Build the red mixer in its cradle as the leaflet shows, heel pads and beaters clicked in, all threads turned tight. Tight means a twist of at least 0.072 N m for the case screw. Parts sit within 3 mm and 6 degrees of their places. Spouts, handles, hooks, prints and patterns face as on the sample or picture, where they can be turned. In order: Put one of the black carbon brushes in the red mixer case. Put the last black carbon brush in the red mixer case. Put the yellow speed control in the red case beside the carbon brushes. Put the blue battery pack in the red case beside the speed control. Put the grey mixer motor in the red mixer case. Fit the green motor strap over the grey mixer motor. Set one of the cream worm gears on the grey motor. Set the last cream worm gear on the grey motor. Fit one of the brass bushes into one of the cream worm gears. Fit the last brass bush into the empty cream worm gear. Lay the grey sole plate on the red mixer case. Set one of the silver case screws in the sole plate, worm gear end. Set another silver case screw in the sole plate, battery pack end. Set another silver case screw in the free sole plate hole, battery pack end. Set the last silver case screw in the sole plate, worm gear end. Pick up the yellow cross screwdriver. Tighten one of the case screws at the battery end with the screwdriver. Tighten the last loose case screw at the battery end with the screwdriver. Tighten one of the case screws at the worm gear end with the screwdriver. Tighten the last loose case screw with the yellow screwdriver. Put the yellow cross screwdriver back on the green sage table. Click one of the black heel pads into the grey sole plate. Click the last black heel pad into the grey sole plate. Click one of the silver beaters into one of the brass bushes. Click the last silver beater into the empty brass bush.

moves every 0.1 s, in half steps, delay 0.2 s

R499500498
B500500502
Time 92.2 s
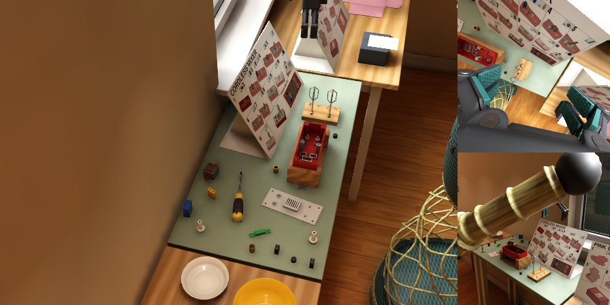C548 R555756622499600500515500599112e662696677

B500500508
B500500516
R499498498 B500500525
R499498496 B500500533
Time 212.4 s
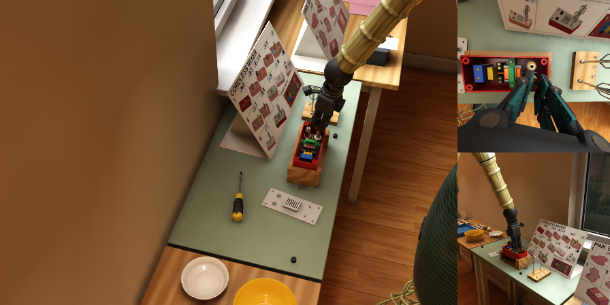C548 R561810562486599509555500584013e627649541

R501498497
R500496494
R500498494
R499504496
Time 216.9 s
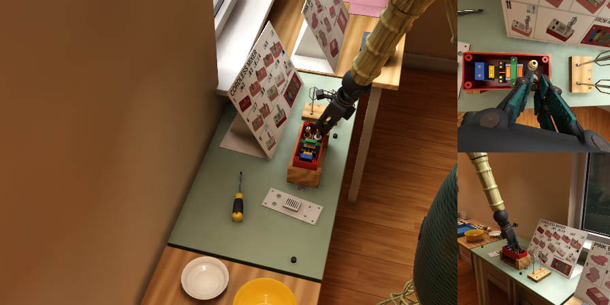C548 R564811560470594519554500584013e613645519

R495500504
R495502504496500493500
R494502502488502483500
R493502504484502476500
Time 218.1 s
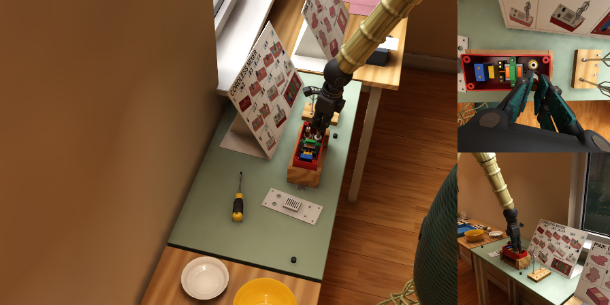C548 R561811561488599508555500583013e628650543

hold
hold
hold
hold
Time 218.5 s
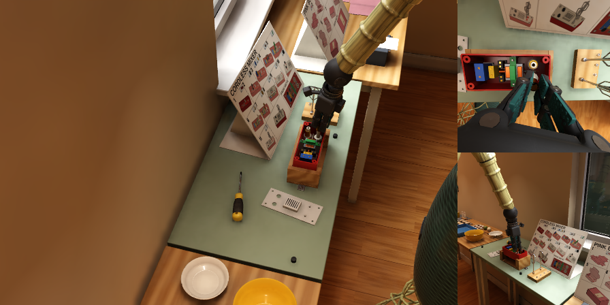C548 R561811561488599508555500583013e628650542

R500498500
R500496500499500498500
R498494501495500491500
R494494502491498484500
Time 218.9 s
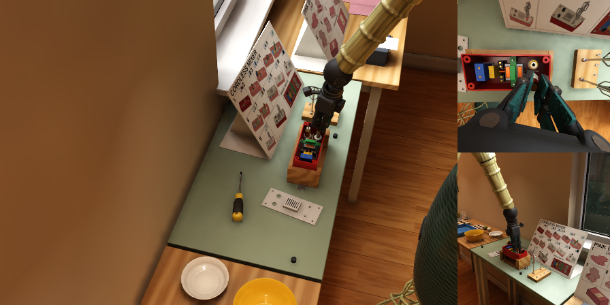C548 R561810561488599508555500583013e628650542

R491496505487498479500
R491500505484500476500
R492500503484500476500
R492502503484500478500
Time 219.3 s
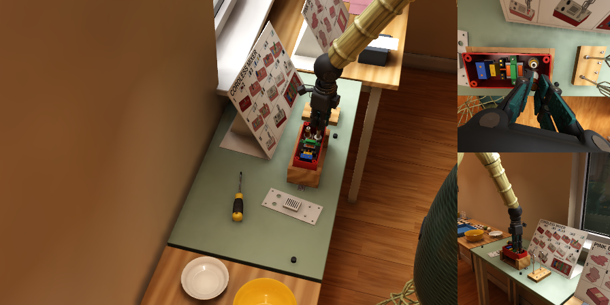C548 R560809562501600501554499584013e630654550

R494502502485500480500
R496504501489500485500
R497502499495500491500
R499500498
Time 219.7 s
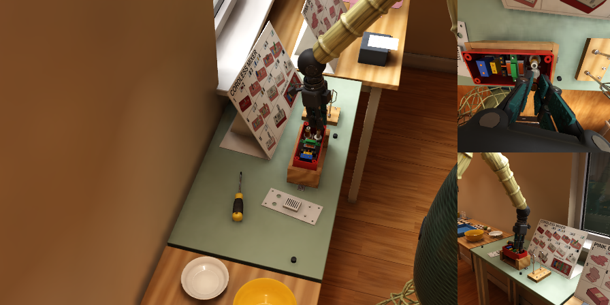C548 R559810563517598489554500584013e628661559

hold
hold
R501500502
R499500503
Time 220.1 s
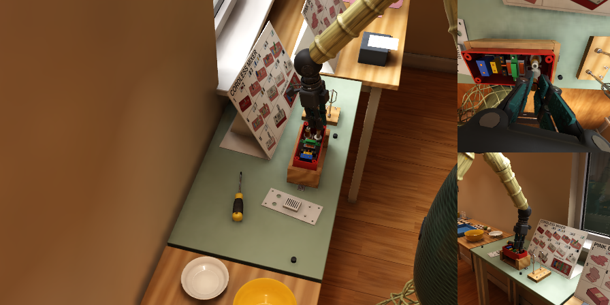C548 R559810563519597488554499584013e626663560

R499500503498502501500
R501502502
hold
R500502500
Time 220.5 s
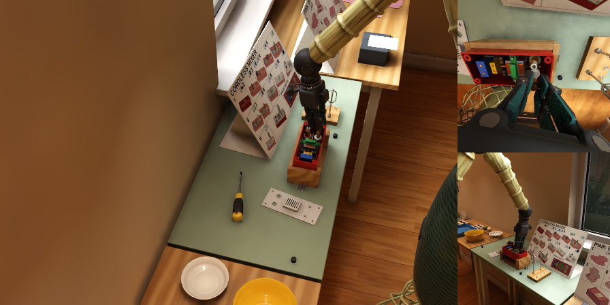C548 R558810564519597487555500584013e626663561

R499502498
R499504498
hold
R500502500
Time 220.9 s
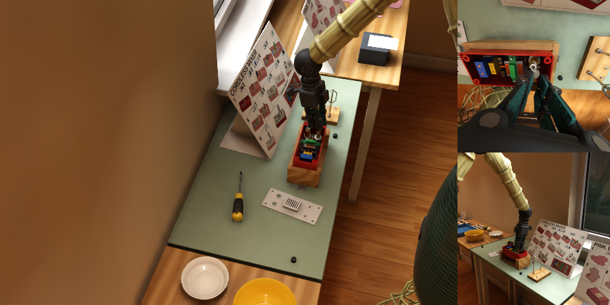C548 R559811564519597487555500584013e626664561

R500500500
hold
hold
hold
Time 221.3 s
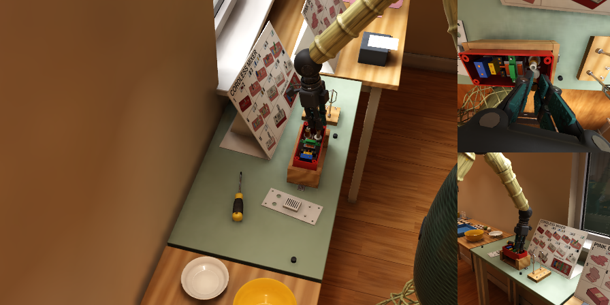C548 R559811564519597487555500584013e626664561

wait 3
R501500497503500501500
hold
R503500497
R503500497
R503500497503498501500
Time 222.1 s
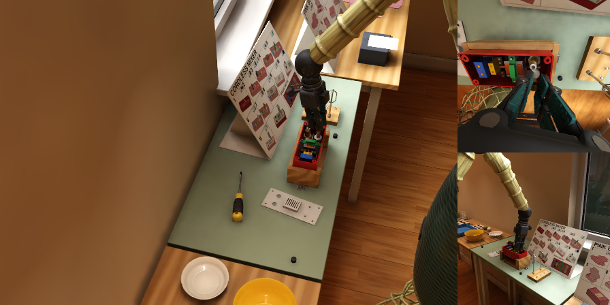C548 R559811563518598488555500584013e626663560

R503500497504498505500
R505500496507500508500
R505502496508500512500
R503502497509500514500
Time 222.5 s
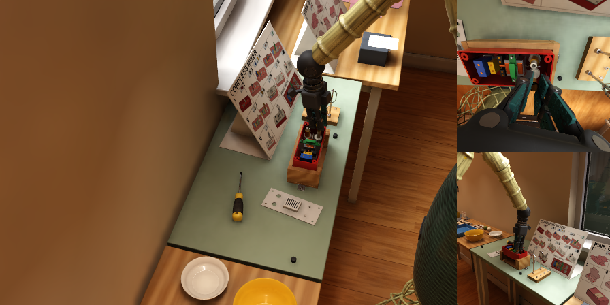C548 R559811563516598490554500584013e626662559

R504504499509500514500
R506504498509500514500
R498500501499500496500
hold
